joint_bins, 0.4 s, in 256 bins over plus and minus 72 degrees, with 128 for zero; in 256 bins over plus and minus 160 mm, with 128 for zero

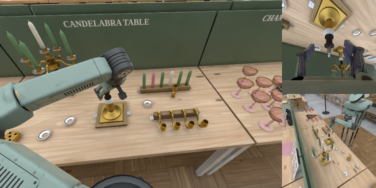R joints -52 101 76 130 105 97 85, 694 -47 946, 52 17 -84, -32 95 0, 86. Torso joints 620. Base. Camera 232 -30 1353, 67 -26 -70, -36 -93 0

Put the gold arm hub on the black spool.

109 132 119 133 112 127 130 182 128 128 128 128
